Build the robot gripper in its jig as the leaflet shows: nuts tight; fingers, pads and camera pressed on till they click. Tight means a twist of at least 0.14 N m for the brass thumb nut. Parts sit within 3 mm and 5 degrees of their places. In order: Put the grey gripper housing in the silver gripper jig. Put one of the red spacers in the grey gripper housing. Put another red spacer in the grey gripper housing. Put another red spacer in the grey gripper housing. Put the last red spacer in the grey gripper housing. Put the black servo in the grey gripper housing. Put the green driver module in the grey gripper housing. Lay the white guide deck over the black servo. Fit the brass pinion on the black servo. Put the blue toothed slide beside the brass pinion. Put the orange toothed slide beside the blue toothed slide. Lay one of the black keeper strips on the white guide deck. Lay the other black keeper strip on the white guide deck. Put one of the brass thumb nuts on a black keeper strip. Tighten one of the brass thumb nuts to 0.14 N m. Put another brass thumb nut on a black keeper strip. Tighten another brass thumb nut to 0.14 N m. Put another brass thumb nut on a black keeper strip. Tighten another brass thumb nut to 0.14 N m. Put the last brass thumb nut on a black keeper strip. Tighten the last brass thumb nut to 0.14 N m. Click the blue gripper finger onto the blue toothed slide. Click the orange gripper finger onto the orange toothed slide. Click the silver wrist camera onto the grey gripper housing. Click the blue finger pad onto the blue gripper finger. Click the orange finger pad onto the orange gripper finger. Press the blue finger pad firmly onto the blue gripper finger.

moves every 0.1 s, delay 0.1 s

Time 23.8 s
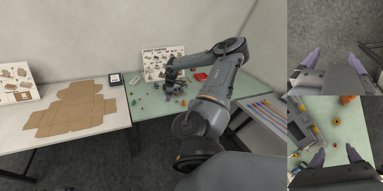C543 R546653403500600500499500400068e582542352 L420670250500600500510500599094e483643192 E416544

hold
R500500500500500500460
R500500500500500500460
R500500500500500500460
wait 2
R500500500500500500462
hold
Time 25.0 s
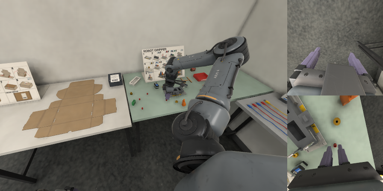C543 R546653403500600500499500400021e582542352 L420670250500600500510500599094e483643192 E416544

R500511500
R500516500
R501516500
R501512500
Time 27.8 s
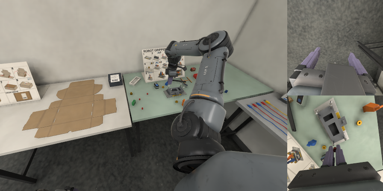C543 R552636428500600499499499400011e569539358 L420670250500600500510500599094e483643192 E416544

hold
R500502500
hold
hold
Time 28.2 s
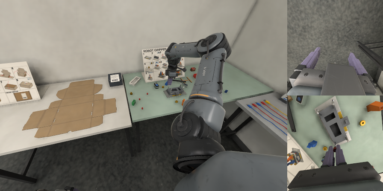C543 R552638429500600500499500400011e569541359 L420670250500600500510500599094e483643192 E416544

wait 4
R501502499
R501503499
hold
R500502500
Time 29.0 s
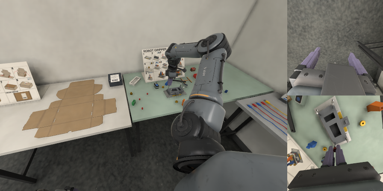C543 R552639428500600500499500400011e569541359 L420670250500600500510500599094e483643192 E416544

R500503500
R500505500
R500506500
R500505500
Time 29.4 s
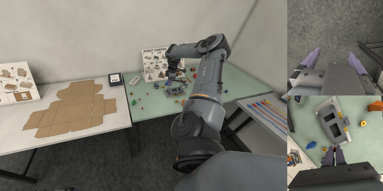C543 R552640428500600500499500400011e569542359 L420670250500600500510500599094e483643192 E416544

R500505500
R500505500
R500505500
R500506500
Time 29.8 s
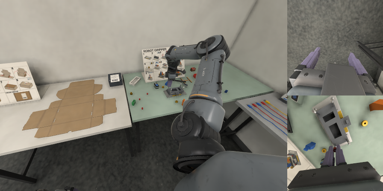C543 R552643428500600500499500400011e569543360 L420670250500600500510500599094e483643192 E416544

R500506500
R500505500
R500505500
R500506500
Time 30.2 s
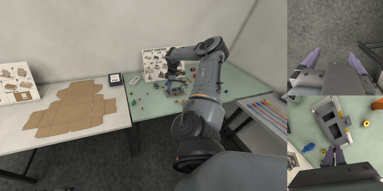C543 R552645428500600500499500400011e569545360 L420670250500600500510500599094e483643192 E416544

R500506500
R500505500
R500505500
R500505500
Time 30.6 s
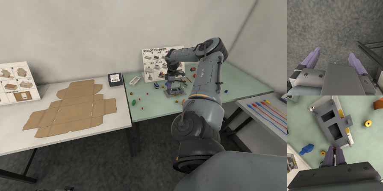C543 R552648428500600500499500400011e569546361 L420670250500600500510500599094e483643192 E416544

R500505500
R500505500
R500506500
R500505500
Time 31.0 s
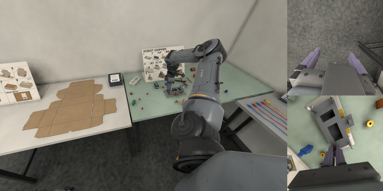C543 R552650428500600500499500400011e569547361 L420670250500600500510500599094e483643192 E416544

hold
hold
R500500500500500500510
R500500500500500500509
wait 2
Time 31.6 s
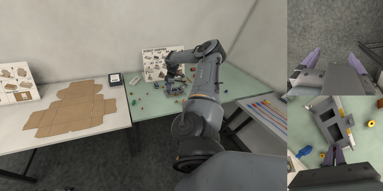C543 R552651428500600500499500400011e569548362 L420670250500600500510500599094e483643192 E416544

hold
hold
R500494500
R500482500
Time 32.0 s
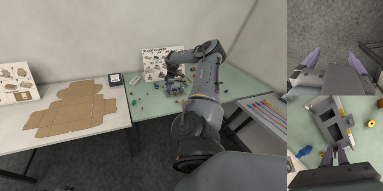C543 R552651428500600500499500400020e569548362 L420670250500600500510500599094e483643192 E416544

R498470500
R495460499
R485465498
R466486495
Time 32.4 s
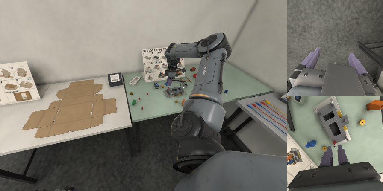C543 R551636428500600501498501400020e569541359 L420670250500600500510500599094e483643192 E416544

R452505492
R448514491
R449516492
R449517492
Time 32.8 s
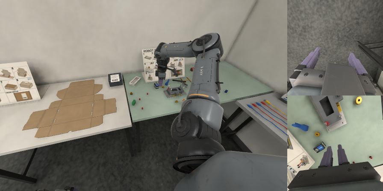C543 R530639425500600500499500400020e564542361 L420670250500600500510500599094e483643192 E416544

R453518493
R459521494
R469522495
R484521497
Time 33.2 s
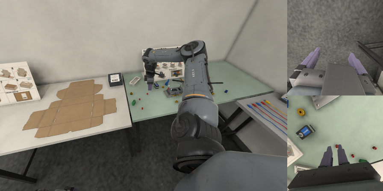C543 R510647422500600500499500400020e555550367 L420670250500600500510500599094e483643192 E416544

R494515499
R499507500
hold
hold
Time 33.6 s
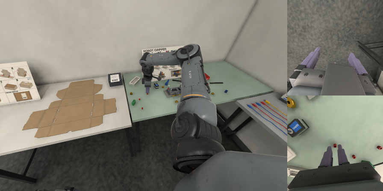C543 R507653421500600500499500400020e552554369 L420670250500600500510500599094e483643192 E416544

hold
hold
R500500500500499500508
hold
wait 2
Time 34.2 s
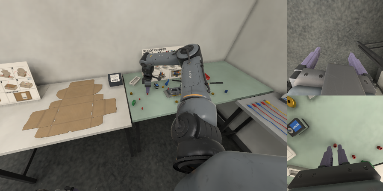C543 R507653421500600500499500400020e552554369 L420670250500600500510500599094e483643192 E416544

hold
hold
R500503500
R499511500
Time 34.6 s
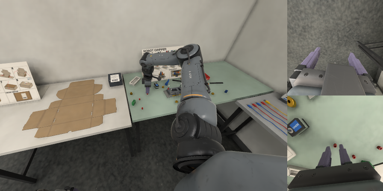C543 R507653421500600500499500400028e552554369 L420670250500600500510500599094e483643192 E416544

R499516500
R500517500
R500512500
R500506500
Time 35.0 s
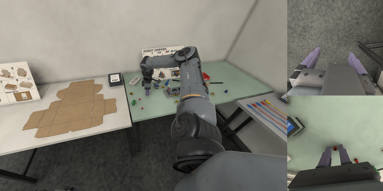C543 R507659421500600500499500400028e551557370 L420670250500600500510500599094e483643192 E416544

hold
hold
hold
hold
R500500500500500500472
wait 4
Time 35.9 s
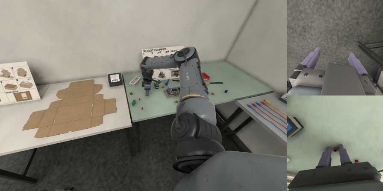C543 R507660421500600500499500400028e550557370 L420670250500600500510500599094e483643192 E416544

hold
hold
hold
R504495501
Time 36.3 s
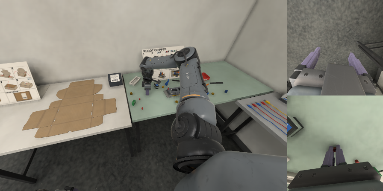C543 R507660421500600500499500400011e550557370 L420670250500600500510500599094e483643192 E416544

R511487502
R522480504
R536476507
R545475509e522480489
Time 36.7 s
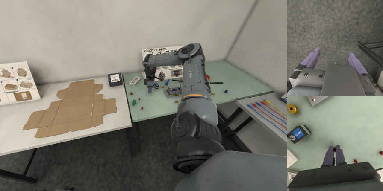C543 R514654423500600500499500400011e553553368 L420670250500600500510500599094e483643192 E416544

R547476509
R548476509
R548476509
R548478509
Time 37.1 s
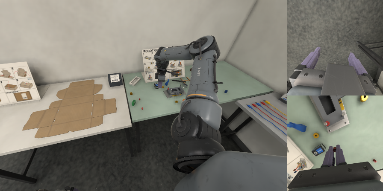C543 R536643427500600500499500400011e562545363 L420670250500600500510500599094e483643192 E416544

R549481510
R551486510
R552493510
R551498510
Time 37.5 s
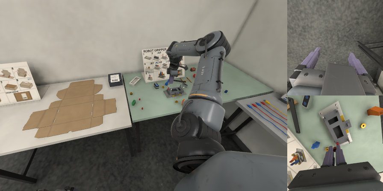C543 R558636431500600500499500400011e567540359 L420670250500600500510500599094e483643192 E416544

R547501509
R538504507
R525508505
R513508503
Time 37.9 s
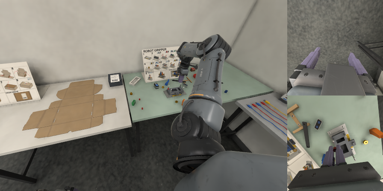C543 R577637435500600500499500400011e569543360 L420670250500600500510500599094e483643192 E416544

R505505501
hold
hold
hold
hold
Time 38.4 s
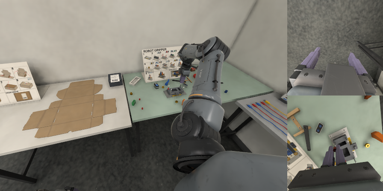C543 R579638435500600500499500400011e569545360 L420670250500600500510500599094e483643192 E416544

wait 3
R500502500
R501504500
R500505500
R500505500
R500506500
